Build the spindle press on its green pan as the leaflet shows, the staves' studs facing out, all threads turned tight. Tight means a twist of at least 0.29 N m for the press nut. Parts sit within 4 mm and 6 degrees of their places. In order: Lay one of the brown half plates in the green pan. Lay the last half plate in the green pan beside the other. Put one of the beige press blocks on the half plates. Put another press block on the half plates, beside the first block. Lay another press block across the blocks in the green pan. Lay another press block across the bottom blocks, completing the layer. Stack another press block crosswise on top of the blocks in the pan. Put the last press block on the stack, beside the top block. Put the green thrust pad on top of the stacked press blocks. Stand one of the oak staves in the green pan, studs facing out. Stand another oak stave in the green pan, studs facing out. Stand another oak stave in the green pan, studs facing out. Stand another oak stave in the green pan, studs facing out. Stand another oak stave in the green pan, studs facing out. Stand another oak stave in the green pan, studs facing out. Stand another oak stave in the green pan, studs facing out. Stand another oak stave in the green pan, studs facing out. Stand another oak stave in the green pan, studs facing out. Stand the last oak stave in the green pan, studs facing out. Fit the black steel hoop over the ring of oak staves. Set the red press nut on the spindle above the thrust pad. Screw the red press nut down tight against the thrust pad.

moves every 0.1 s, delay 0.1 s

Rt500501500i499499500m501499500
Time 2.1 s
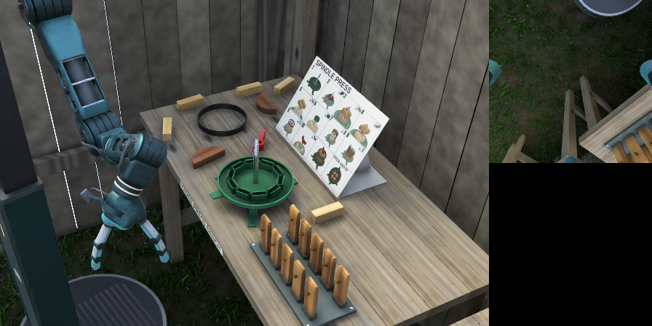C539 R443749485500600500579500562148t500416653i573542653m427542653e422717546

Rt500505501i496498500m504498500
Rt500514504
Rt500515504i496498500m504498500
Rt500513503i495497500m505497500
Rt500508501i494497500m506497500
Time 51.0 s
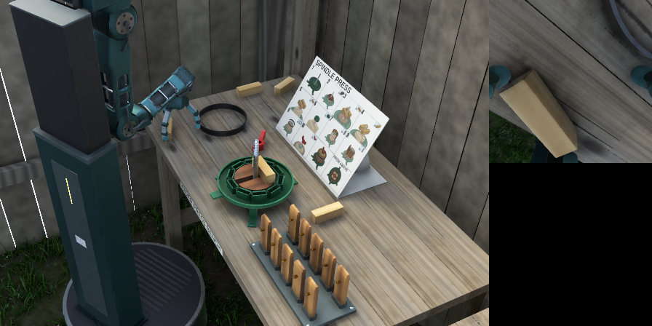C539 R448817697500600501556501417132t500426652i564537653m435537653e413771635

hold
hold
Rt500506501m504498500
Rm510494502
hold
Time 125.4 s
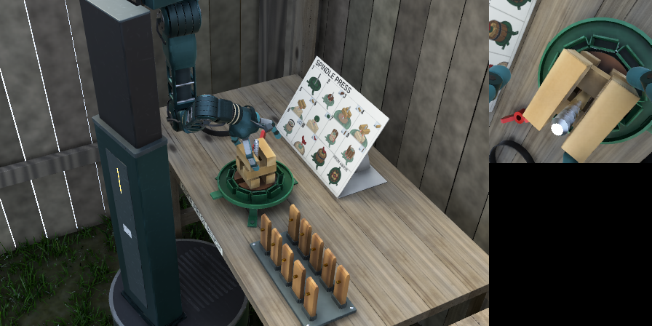C539 R517779613535592516416539461129t500426653i562536653m437536654e460771646

Ri502501500
hold
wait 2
R507500504
R514500508500502500500
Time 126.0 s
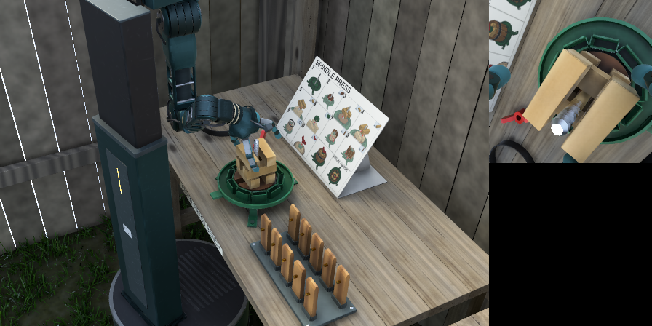C539 R517779613535592516416538461133t500426653i565538653m435538653e460771646

R518499510500503499500
R519499509500503499500
R517500508500502499500
R514500507500502499500
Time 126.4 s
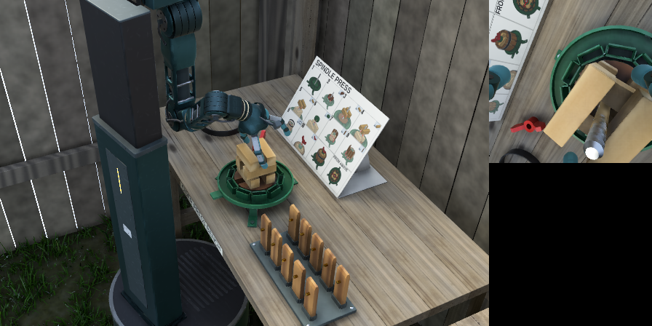C539 R525779617536592515415539464133t500426653i565538653m435538653e459771646

R512500506500502499500
R510499505
R506499503500501499500
hold
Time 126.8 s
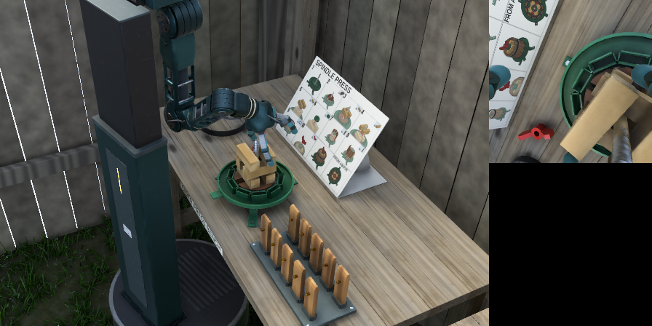C539 R529778620537592514415540466133t500426653i565538653m435538653e458771646

hold
hold
Ri491495502m510495502
hold
Ri492495501
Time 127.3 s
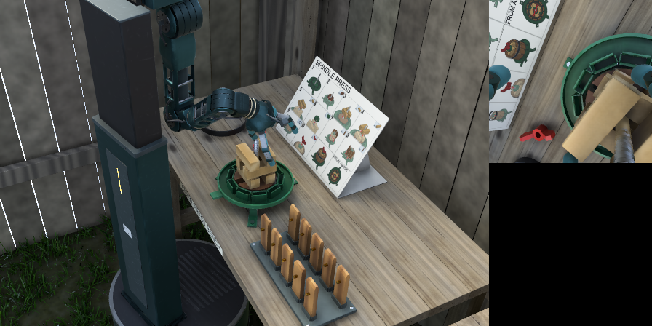C539 R530778620538592514415540467131t500426653i564537653m436537653e458771646

Ri494497500m506497500
Ri495497500m505497500
Ri493496500m505497500
R500500500i491495501
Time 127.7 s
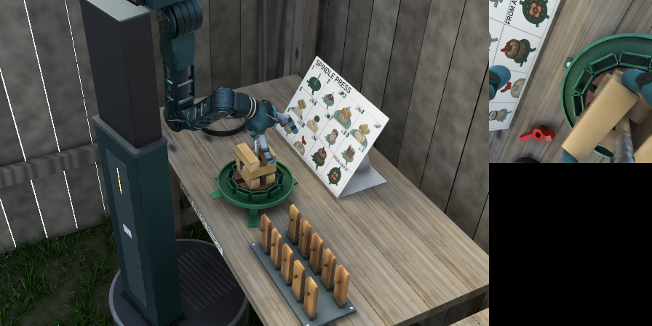C539 R530778620538592514415540467120t500426653i557533654m443533654e458771646

hold
Ri493496501
Rm507496501
hold
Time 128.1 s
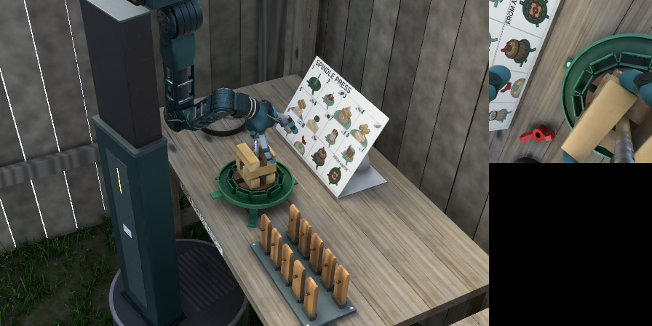C539 R530778620538592514415540467119t500426653i555532654m443533654e458771646

hold
R498500499500497501500
R497500497500495502500
R498500497500496502500
hold
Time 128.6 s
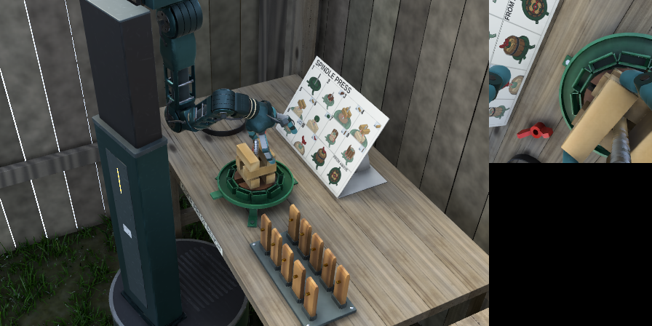C539 R529779619536592515415539464119t500426653i555532654m443533654e459771645

hold
hold
Ri506503500m495503500
Ri507504499m494503499
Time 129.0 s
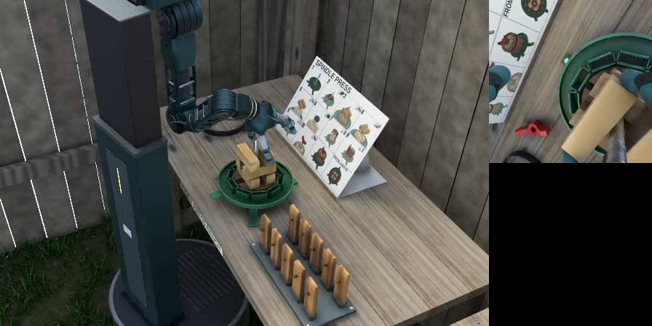C539 R529779619535592516416538462119t500426653i555532654m443533654e460771644

Ri508505499m493504499
Ri507504499m494504499
Ri504502499m497502499
hold
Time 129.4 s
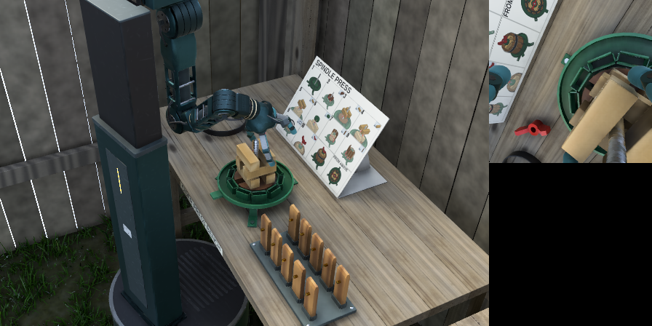C539 R529779619535592516416538462131t500426653i563537654m436537653e460771644

Ri500500499
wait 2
R500489500499498500500
R500480500499497500500
R500485500
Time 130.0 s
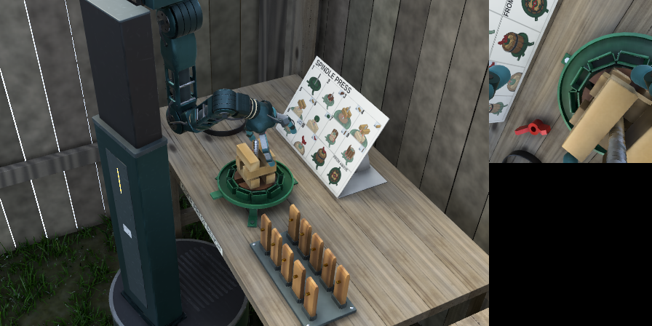C539 R529777619535592516416538461133t500426653i565537653m435538653e461771643

R500495500500499500500
hold
R500500500
R501500502500499500500t500502500i498499500m502499500
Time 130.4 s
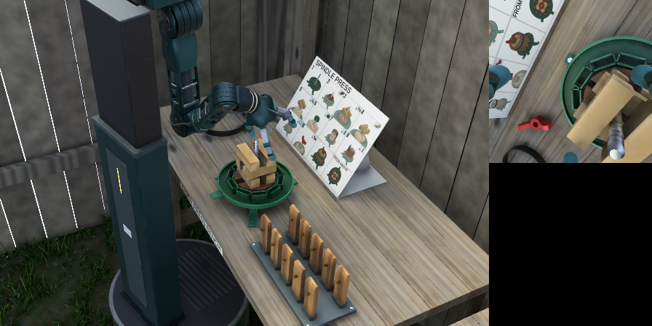C539 R529773619534593516417538459133t500426653i565537653m435538653e463771640

R506500513500494500500t500508500i493496500m507496500
R511501527500488499500t500511500i490494500m510494500
R513506544502489500500t500510500i490494500m510494500
R512512558505492501500t500506500i490494500m510494500
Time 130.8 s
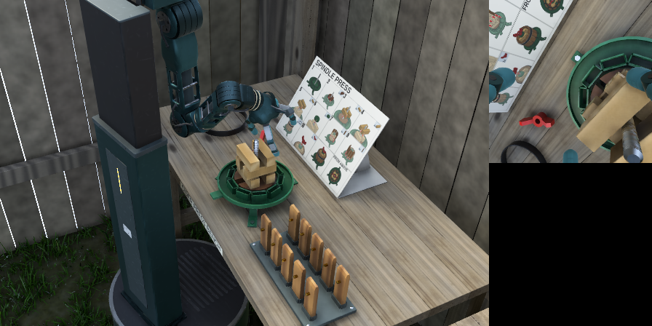C539 R531773625533592519421538452119t500433653i559534653m441534653e464771640

R507514566507494504500t500504500i490494500m510494500
R502513568509495507500t500504500i490494500m510494500
R498512568509494509500t500506500i490494500m510494500
R496511568509493510500t500508500i496498500m509495500
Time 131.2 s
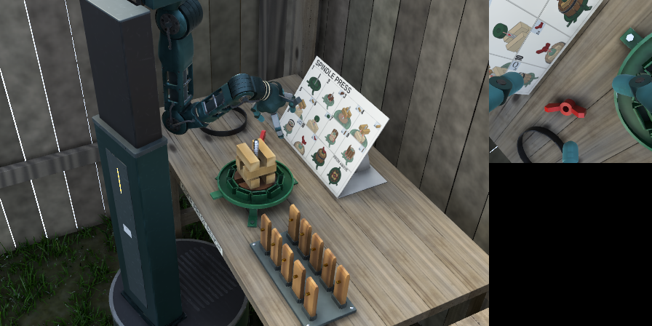C539 R534778652525592530424538447096t500440653i547527653m453527652e457771643

R497510569506491510500t500509500i496498500m504498500
R497510570504488509500t500509500i496498500m503498500
R497511570501486506500t500501500i499500500m501500500
R498512570498484504500t500503499i494496499m507496499
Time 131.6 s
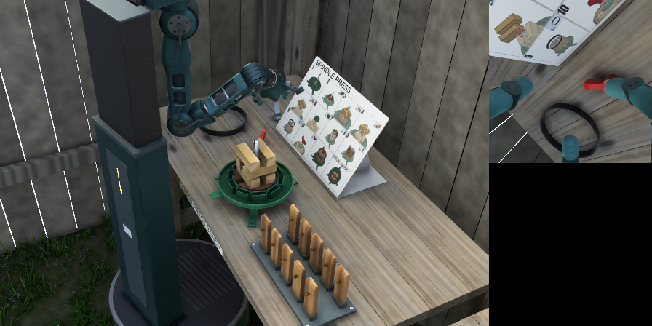C539 R532783681506592539426531440079t500450653i541524653m460523653e460771641

R500513570495483502500t500502500i498499500m501499500
R502514569493484501500t500505500
R507517567492487500500t500503500i497498500m502499500
R513520563491491500500t500508499i490494498m509495498
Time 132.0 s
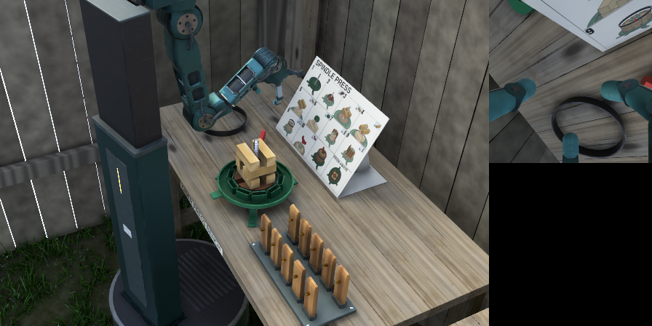C539 R531789710494595532442523422072t500453652i538522652m463521652e475770649

R522522551490496501500t500501500i501501500m499501500
R530523537490501501500
R537524524491503500500
R541525516492504498500t500499500
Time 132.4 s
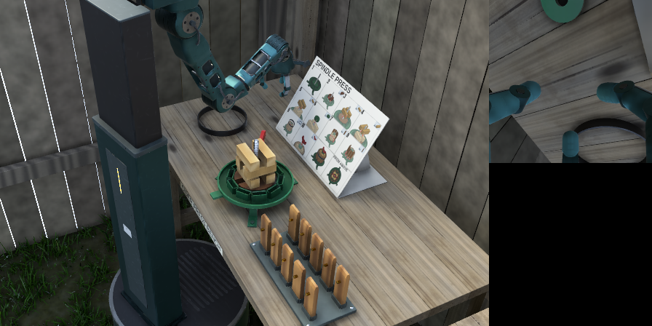C539 R540798732490598517448509415067t500456652i536521652m464521652e489764665

R542524510492504496500
R540522506492503494500
R533518503493501494500
R525513501495499494500
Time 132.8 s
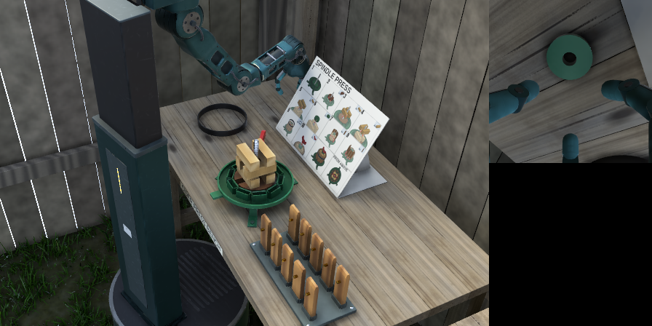C539 R556809737494600505444501417072t500456652i538522652m462522652e501754676

R515507500
hold
hold
hold
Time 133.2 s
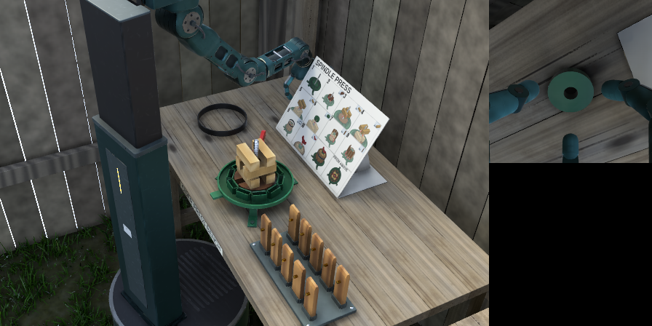C539 R563812738499600500445500416072t500456652i538522652m462522652e505750679

R500511500
R501521500
R501522500
R500516500500500499500
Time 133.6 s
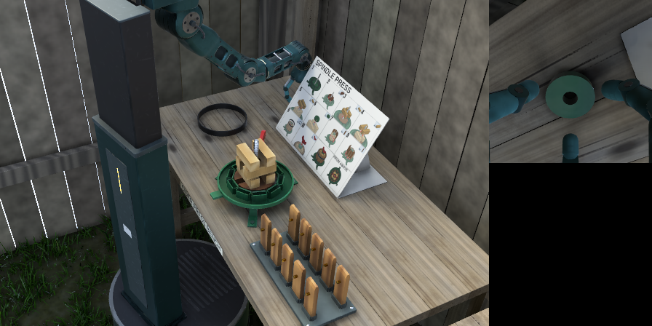C539 R563817738500600500445500416072t500456652i538522652m462522652e505750679

R500508500
hold
hold
hold
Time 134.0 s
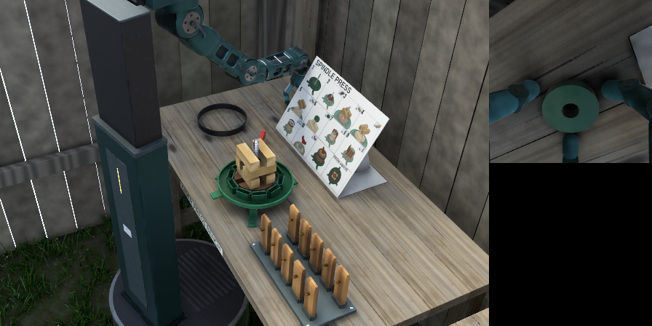C539 R564821738500600500445500416072t500456652i538522652m462522652e506749680

Rt500508500i494497500m506497500
hold
Rt500508500
Rt500506500i495497500m505497500
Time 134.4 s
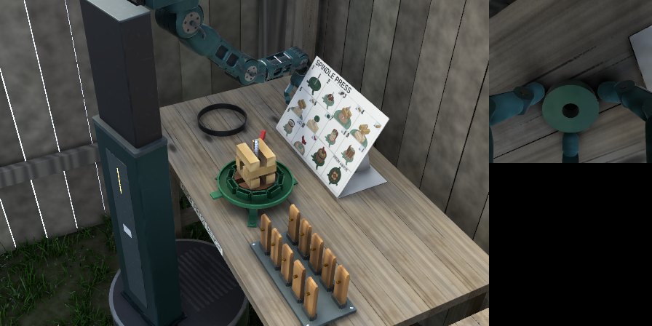C539 R564821738500600500445500416061t500462652i534520652m466520652e506749680

Ri495497500m505497500
Rt500504500i495497500m505497500
Rt500505500i495497500m505497500
Rt500506500i494497500m506497500
Rt500507498i494496499m506496499
Rt500508497i492496498m508496498
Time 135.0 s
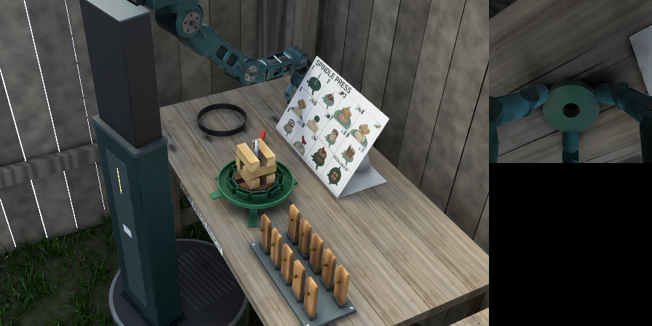C539 R564821738500600500445500416053t500466653i531518654m470518654e505749680

Ri492495498m508495498
Rt500508497
hold
R500497500e500497500
R500490500e500490499
R500482500e499483499
R500475500e499480499
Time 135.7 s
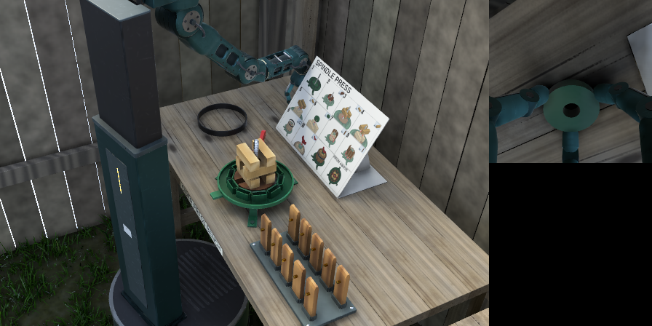C539 R563819738500600500445500416052t500467652i531518654m470517654e505747680

R500472500e499480499
R500474500e499480499
R500477500e500480500
R500480500e500480500
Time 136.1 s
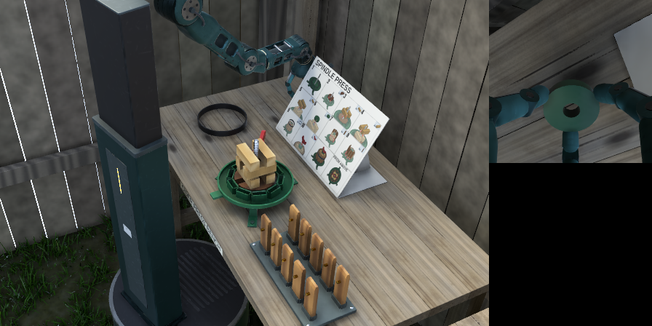C539 R564809738500600500445500416052t500467652i531518654m470517654e505739680

R500480500e500480500
R500480500e500479500
R500478500e500479500
R499478500e500479500
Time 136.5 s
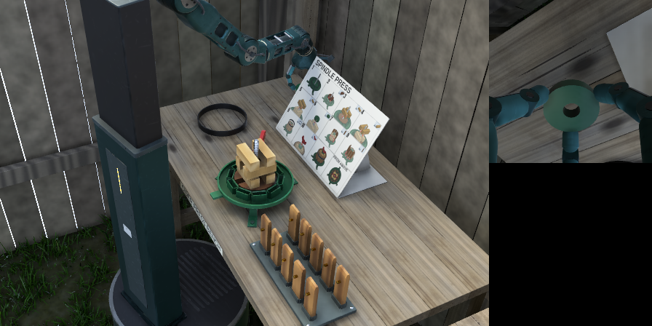C539 R564800738500600500445500416052t500467652i531518654m470517654e505730680

R499478499e500479500
R500479499e500478500
R500483500e501477501
R500490500e502483502
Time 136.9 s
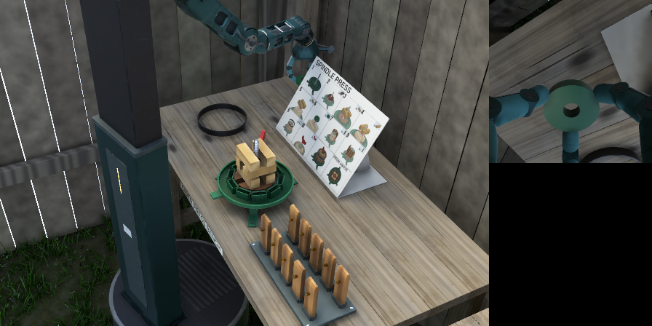C539 R563791737500600500445500416052t500467652i531518654m470517654e505721679

hold
hold
hold
R500498500
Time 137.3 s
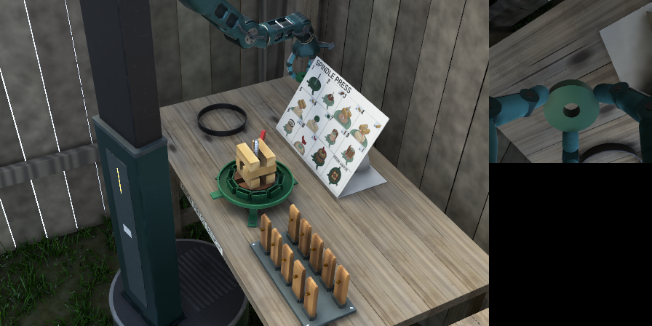C539 R563789738500600500445500416052t500467652i531518654m470517654e505716680

hold
R496497499499499500500
R487495497497496500500
R478492494496494500500
